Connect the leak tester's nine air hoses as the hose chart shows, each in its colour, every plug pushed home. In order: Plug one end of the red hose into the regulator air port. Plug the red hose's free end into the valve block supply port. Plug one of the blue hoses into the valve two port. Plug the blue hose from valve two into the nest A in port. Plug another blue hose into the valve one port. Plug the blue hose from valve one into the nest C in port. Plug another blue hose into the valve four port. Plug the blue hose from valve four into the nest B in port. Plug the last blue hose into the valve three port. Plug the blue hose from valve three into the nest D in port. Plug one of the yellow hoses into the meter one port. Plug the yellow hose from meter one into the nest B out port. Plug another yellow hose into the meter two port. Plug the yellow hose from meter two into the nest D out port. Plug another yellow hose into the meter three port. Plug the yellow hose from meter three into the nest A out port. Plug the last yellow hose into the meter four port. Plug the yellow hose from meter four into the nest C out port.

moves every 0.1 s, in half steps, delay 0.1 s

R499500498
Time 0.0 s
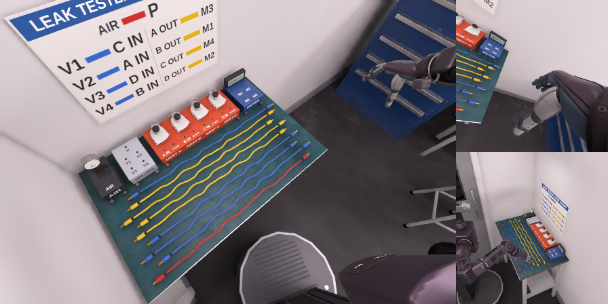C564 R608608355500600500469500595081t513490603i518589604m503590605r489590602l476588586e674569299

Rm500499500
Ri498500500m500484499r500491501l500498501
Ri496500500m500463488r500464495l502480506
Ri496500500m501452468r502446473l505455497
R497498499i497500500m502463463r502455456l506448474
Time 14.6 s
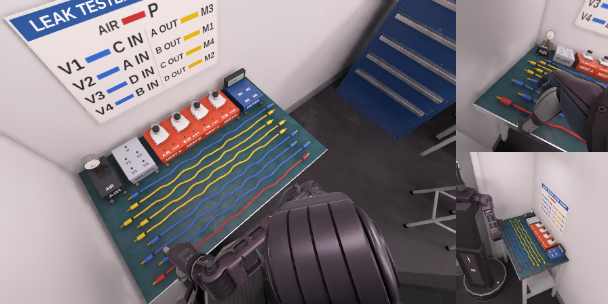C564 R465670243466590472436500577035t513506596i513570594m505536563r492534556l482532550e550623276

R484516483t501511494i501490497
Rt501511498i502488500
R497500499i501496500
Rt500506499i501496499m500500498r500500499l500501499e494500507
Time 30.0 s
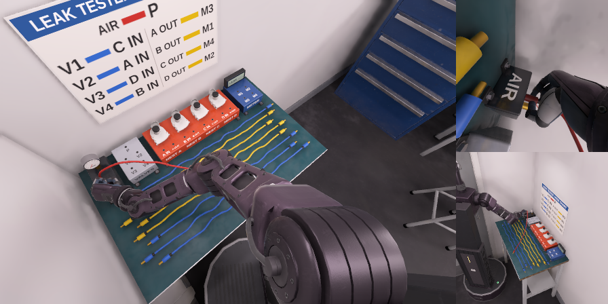C564 R405667306456542580410484459001t512530589i515548591m505538553r492534548l484531547e499613294

R503510501t505515492i503485491l499500500
R504504498t502505498i501494498l499500500
R508502490502500490500t500499500i500501500l501500500
R515498475504500480500t500497500i500502500l501500500
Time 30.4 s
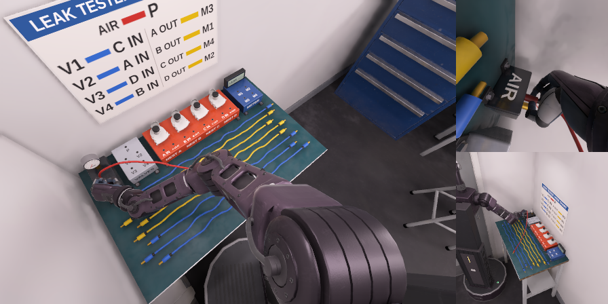C564 R405666305457542580410485459002t512530589i515549592m505538553r492534548l482531547e499613294

R529484452504498474500t500494501i500503499
R542464437501496473500t501495501i499504499m500499504r500500503l500501502
R557452437493492475500t502496501m500498506r500499503e520464548
R570446446487490477500m500498506r499501504
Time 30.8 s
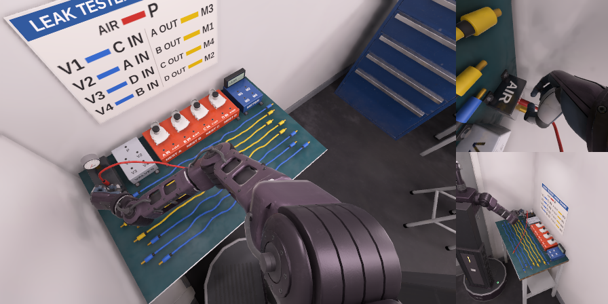C564 R410663297463547580409500458008t512525590i515553591m505538553r492534548l483531547e502611298

R584450468483488477500m500500505r500500505
R596456489480488476500t501500500m500500504l500501501
R602462506479488474500r500499503
R606466515481488473500m500500502
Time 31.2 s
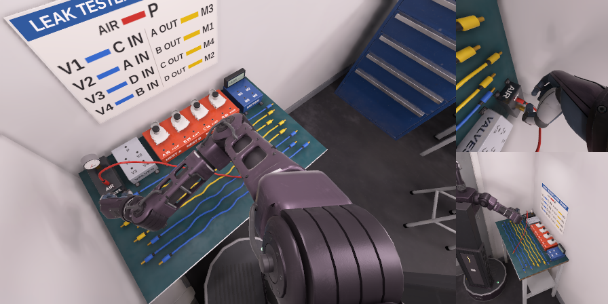C564 R427654290465562571414509450010t514524590i514555591m505536560r492534554l483532549e509599312

R604472521481488473500r500500501l500500501
R602480521479488472500l500500501
R602486521478486471500
R600492522478486471500
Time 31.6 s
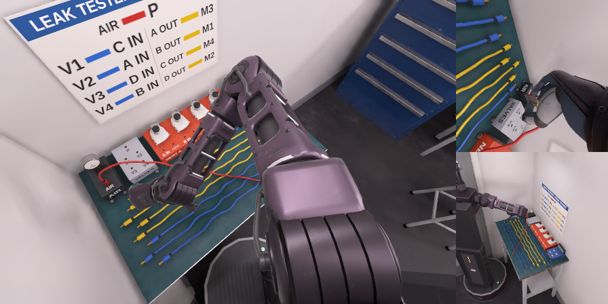C564 R452648294473579556423517439009t514524590i514555591m506536562r492534555l482532550e512563326

R598498521478486471500
R596500522478488471500
R594502523478488471500
R590506523478488471500
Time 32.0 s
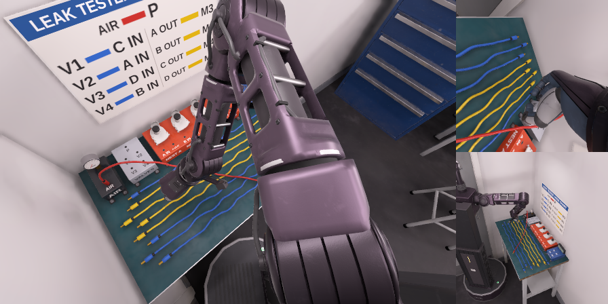C564 R470648297484589542432521429009t514524590i514555591m506536562r492534555l482532550e508545325

R575508519482490475500
R555506514487492482500
R544506509489494485500
R539506509492494486500
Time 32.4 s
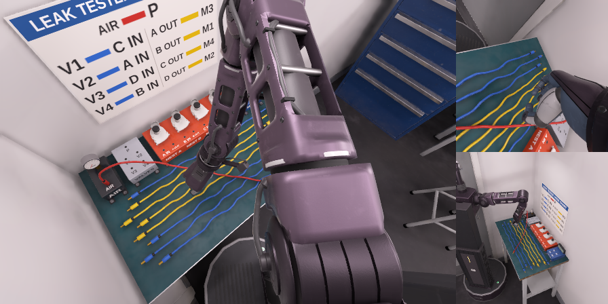C564 R488650301497596528442521421009t514524590i514555591m506536562r492534555l482532550e515540325

R535504508492494488500
R529504506493496490500
R526506504494496492500
R522506501494496492500
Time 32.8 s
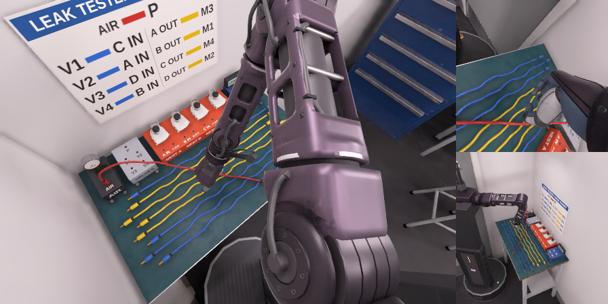C564 R494651303503597523447521418009t514524590i514555591m506536562r492534555l482532550e525542326

R520504500494496492500
R521504502494496492500
R521504503494496492500
R531506506493496490500
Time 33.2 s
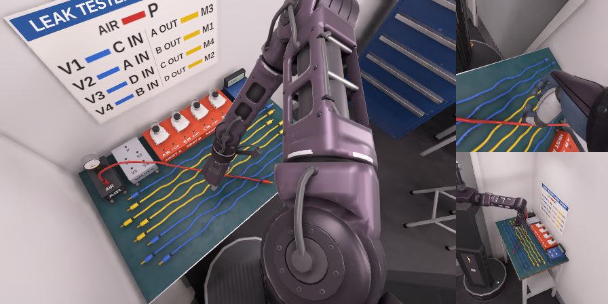C564 R500652304508598519450520416009t514524590i514555591m506536562r492534555l482532550e533545326

R556514512487492482500
R577522515480488476500
R585530518479486472500
R581538518479486472500e470534507
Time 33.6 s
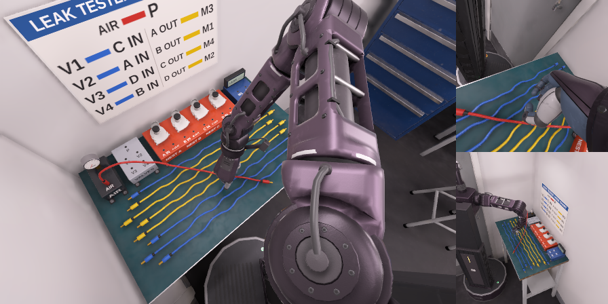C564 R511655306519598510458518411009t514524590i514555591m506536562r492534555l482532550e537549326

R573548515481488473500e425542508
R564554515486488478500e386550506
R550552512488490483500
R536544508492494488500
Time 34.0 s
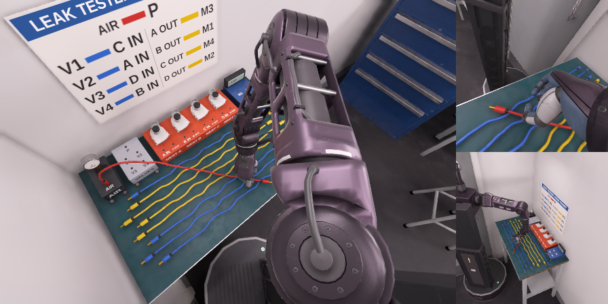C564 R528665310536593499469511406009t514524590i514555591m506536562r492534555l482532550e524557327

R520526504497496493500
R509510500
R501500497500500500500
hold
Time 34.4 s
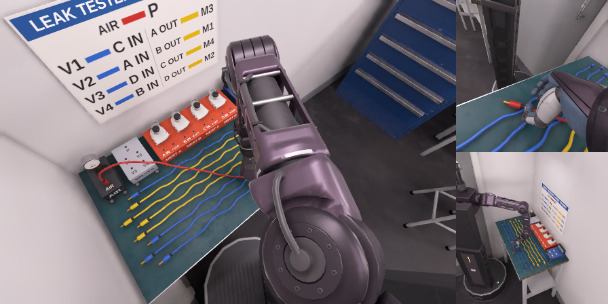C564 R534671311542591496473509404009t514524590i514555591m506536562r492534555l482532550e512566326

hold
R499500498
hold
hold
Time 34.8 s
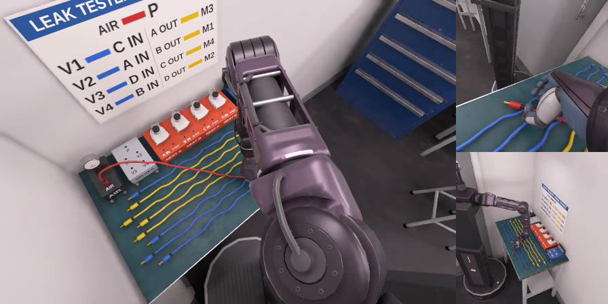C564 R534671311542591496472509404009t514524590i514555591m506536562r492534555l482532550e512566326

hold
hold
hold
R497498497
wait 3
R516518497e493524494
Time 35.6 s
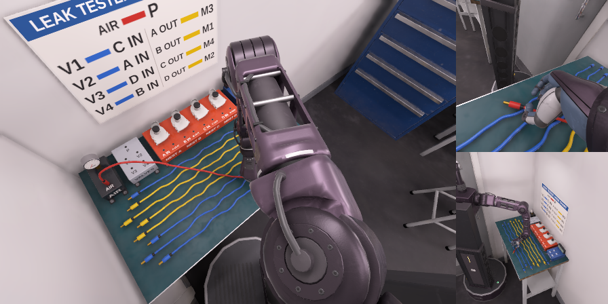C564 R533671311542591496472509404009t514524590i514555591m506536562r492534555l482532550e512566326

R531536497500498500500e489546490
R532548494e489560485
R520546495500498500500e493556484
R509528496e499534489
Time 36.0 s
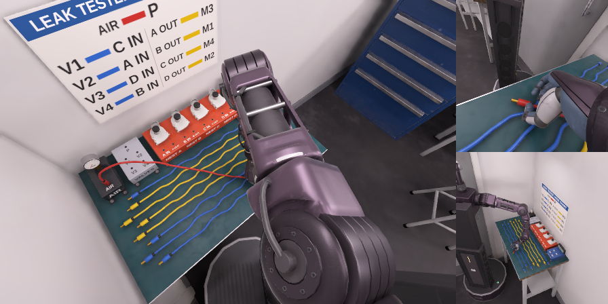C564 R538678311542591496473508404009t514524590i514555591m506536562r492534555l482532550e510574324

R503510497
R499502498502500499500t500499501
hold
hold
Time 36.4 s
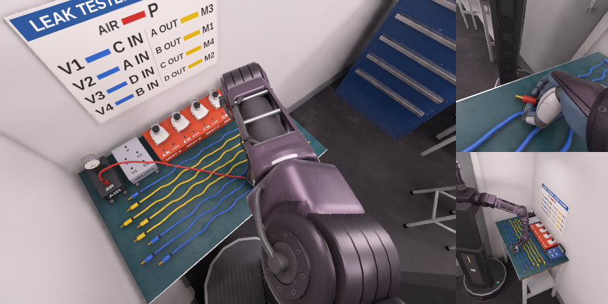C564 R539681310542591497474509404009t514524590i515555591m506536562r492534555l482532550e510578323

Rr499500501
Rt500504501i500496501
hold
Ri500495500
